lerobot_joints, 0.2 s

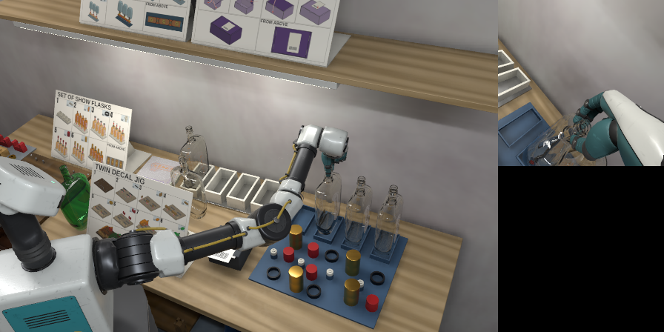R joints 34 71 55 63 -71 -13, 398 -765 284, 0 1 -100, 93 -37 -1, 17, tips 15 31 124, 24 62 125, 6 62 125, -10 41 58, -22 41 53. Torso joints 384. Base. Camera -726 -355 1328, 76 -11 -65, -20 -98 -8
{"j1.pos": 34.4, "j2.pos": 70.8, "j3.pos": 54.9, "j4.pos": 63.4, "j5.pos": -71.0, "j6.pos": -12.9, "grip.pos": 17, "thumb_x.pos": 15.3, "thumb_y.pos": 30.6, "thumb_z.pos": 124.2, "index_x.pos": 23.9, "index_y.pos": 62.4, "index_z.pos": 125.1, "middle_x.pos": 5.5, "middle_y.pos": 62.1, "middle_z.pos": 125.3, "ring_x.pos": -9.9, "ring_y.pos": 41.0, "ring_z.pos": 57.8, "little_x.pos": -21.7, "little_y.pos": 40.7, "little_z.pos": 52.5, "t1.pos": 384.2, "forward.pos": 0.0, "left.pos": 0.0, "turn_left.pos": 0.0}

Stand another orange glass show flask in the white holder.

{"j1.pos": 38.7, "j2.pos": 69.1, "j3.pos": 57.8, "j4.pos": 59.2, "j5.pos": -75.0, "j6.pos": -10.6, "grip.pos": 2, "thumb_x.pos": 18.2, "thumb_y.pos": 57.4, "thumb_z.pos": 113.3, "index_x.pos": 22.0, "index_y.pos": 50.1, "index_z.pos": 120.7, "middle_x.pos": 5.2, "middle_y.pos": 48.0, "middle_z.pos": 119.0, "ring_x.pos": -9.9, "ring_y.pos": 41.9, "ring_z.pos": 56.0, "little_x.pos": -21.6, "little_y.pos": 41.3, "little_z.pos": 51.2, "t1.pos": 384.3, "forward.pos": 0.1, "left.pos": 0.1, "turn_left.pos": 0.0}
